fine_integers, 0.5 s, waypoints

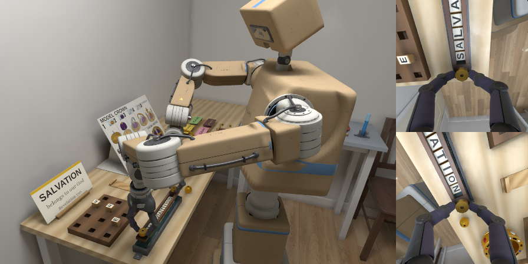R 348 -39 80, 0 0 -100, 78 -63 0, 24, tips 0 -21 146, 0 20 147. L 405 195 81, 0 -1 -100, -96 29 0, 23, tips 0 20 146, 0 -20 147. Base. Camera 199 814 725, 7 -91 -42, -99 -9 4
34784,-3883,8024,28293,13583,16,2444,0,-2071,14616,0,2034,14701,40544,19506,8072,18655,-25222,61,2339,0,1988,14598,0,-2011,14675,0,0,0

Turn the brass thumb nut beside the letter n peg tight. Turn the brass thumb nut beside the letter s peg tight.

34786,-3752,8055,31004,4965,33,576,0,-800,14125,0,105,13983,40540,19517,8025,10707,-29532,78,388,0,-172,13616,0,1151,13156,4,4,0
